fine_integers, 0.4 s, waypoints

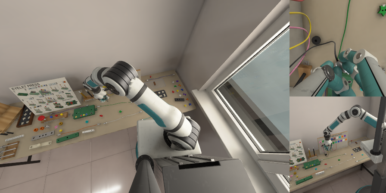R 444 513 145, 8 0 -100, -79 61 -7, 24, tips 0 28 100, 15 -5 147, 11 12 146, -10 12 147, -15 -5 146. Base. Camera 7 185 917, 48 -4 -88, -8 -100 0
44389,51268,14482,-13514,27550,-570,2393,0,2808,10022,1521,-461,14671,1061,1154,14637,-1048,1229,14657,-1503,-525,14638,0,0,0

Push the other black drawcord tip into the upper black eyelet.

46596,50795,18297,-6241,30237,242,814,0,2789,10079,1532,-457,14669,-82,1053,14213,74,1133,14248,-1511,-537,14636,1,3,1
